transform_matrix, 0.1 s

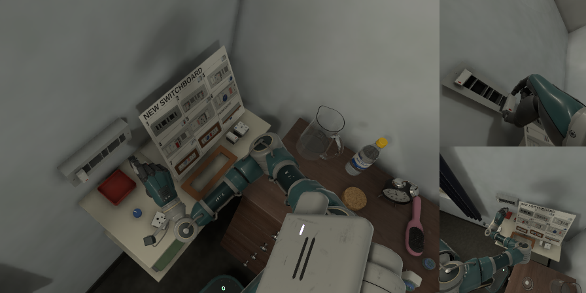R 541 -2 195, 96 -2 -27, 27 -5 96, 25, tips 16 19 124, 16 73 125, 6 45 63, -10 43 56, -22 42 51. Base. Camera 151 141 1011, 31 -40 -86, -66 -74 11
matrix: 0.029 0.273 0.962 0.541 0.999 -0.050 -0.016 -0.002 0.044 0.961 -0.274 0.195; gripper: 0.025; thumb: 0.016 0.019 0.124; index: 0.016 0.073 0.125; middle: 0.006 0.045 0.063; ring: -0.010 0.043 0.056; little: -0.022 0.042 0.051
base: 0.000 0.000 0.000

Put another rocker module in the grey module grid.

matrix: -0.063 0.167 0.984 0.550 0.997 -0.032 0.070 0.047 0.043 0.985 -0.164 0.199; gripper: 0.010; thumb: 0.018 0.041 0.119; index: 0.018 0.052 0.120; ring: -0.010 0.043 0.055; little: -0.021 0.041 0.051
